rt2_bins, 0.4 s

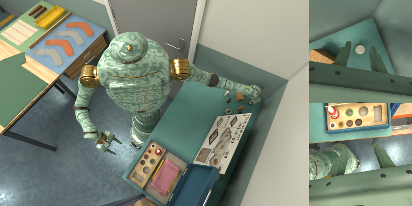R 364 -166 219, 26 46 -85, 88 -48 0, 60. L 36 838 74, -15 47 -87, 95 32 1, 42. Base. Camera 598 119 1288, -44 -3 -90, 6 100 -6

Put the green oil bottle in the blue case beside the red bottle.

0 128 128 128 128 128 128 115 128 128 119 128 128 128 158 128 128 128
